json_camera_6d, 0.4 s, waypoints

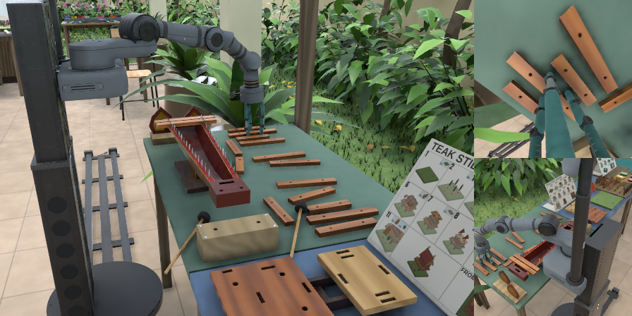R 71 -116 1860, 5 92 39, 33 35 -88, 56. Base. Camera 614, 0 -93 -38
{"arm": {"position": [0.071, -0.116, 1.860], "rotation": [0.941, -0.175, 0.289, 0.334, 0.350, -0.875], "gripper": 0.056}, "base": [0.000, 0.000, 0.000]}

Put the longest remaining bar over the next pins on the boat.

{"arm": {"position": [0.071, -0.116, 1.860], "rotation": [0.941, -0.176, 0.289, 0.334, 0.351, -0.875], "gripper": 0.030}, "base": [0.000, 0.000, 0.000]}
